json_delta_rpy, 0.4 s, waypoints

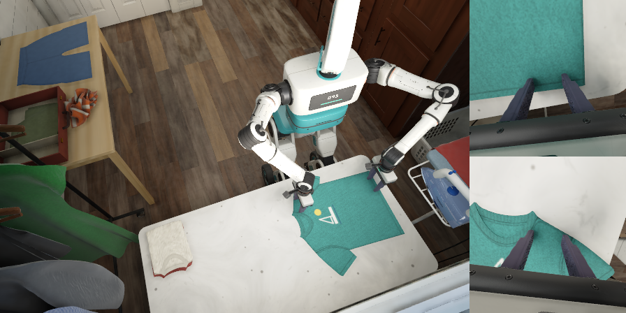R 441 -223 760, 0 0 -100, -100 0 0, 56. L 442 157 761, 0 0 -100, -100 1 0, 56. Base. Camera 899 -561 2115, -51 7 -86, 26 96 -7

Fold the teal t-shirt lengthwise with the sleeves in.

{"right": {"position": {"x": 1.0, "y": 0.1, "z": -7.1}, "rotation": {"roll": 0.0, "pitch": -0.1, "yaw": 0.0}}, "left": {"position": {"x": 0.0, "y": 0.0, "z": -7.7}, "rotation": {"roll": 0.0, "pitch": 0.4, "yaw": 0.5}}, "base": {"forward": -0.3, "left": 0.0, "turn_left": 0.0}}
